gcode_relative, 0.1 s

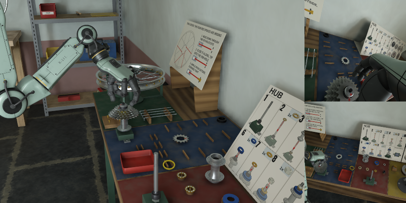R 465 87 159, 2 1 -100, 82 -57 1, 68, tips 20 12 149, 31 100 150, 8 100 150, -13 48 79. Base. Camera 402 -979 586, 15 91 -38, 99 -16 -1

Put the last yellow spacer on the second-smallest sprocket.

G91 G1 X9.1 Y-16.3 Z3.2 A0.6 B0.4 C-3.3 S51.0
M100 (thumb) 0.0 2.6 0.0
M100 (index) 0.0 -4.4 0.0
M100 (middle) 0.0 -3.5 0.0
